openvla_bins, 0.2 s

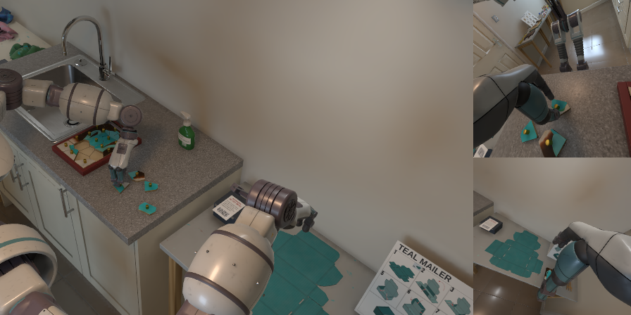R 117 198 1196, -10 74 66, 71 -41 57, 119, tips 21 -14 152, 30 130 154, 6 130 155. L -446 81 1842, -10 74 67, 13 -66 74, 15, tips 21 -34 154, 23 -83 155, 9 -54 93. Base. Camera 2286, 10 -74 -66

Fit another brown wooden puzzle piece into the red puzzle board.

128 128 128 128 128 128 255 128 128 128 128 128 128 128 128 128 128 132 132 128 128 128 13 128 122 127 128 132 128 128 128 128 128 128 128
